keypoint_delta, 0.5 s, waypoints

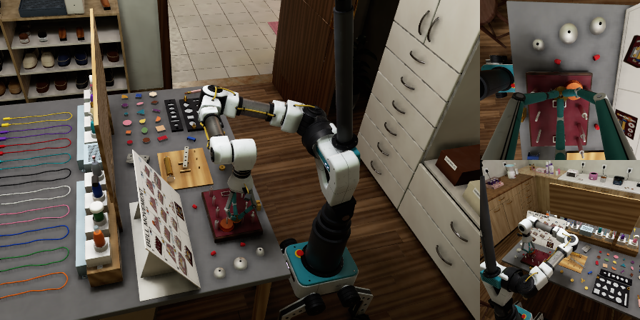R 55 1150 980, -2 100 -5, -97 -1 24, 7, tips 0 -8 199, 10 6 199, -8 6 198. Base. Camera 1228, 4 67 74, 100 -6 0

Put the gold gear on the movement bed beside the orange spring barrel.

R500513500493499501507500498t500510497i483491493m516494494 B500500500
